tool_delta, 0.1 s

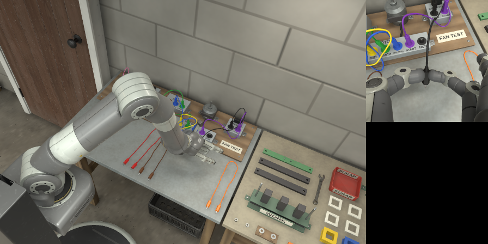R 144 1165 850, 42 74 52, 74 5 -67, 5, tips 0 -16 158, 30 100 174, 0 12 160, -30 101 174. Base. Camera 1289, 5 77 64, 100 -6 0

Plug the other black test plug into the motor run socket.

R517496505517522488495t500509495i500497501m500486492r500496502 B500500500
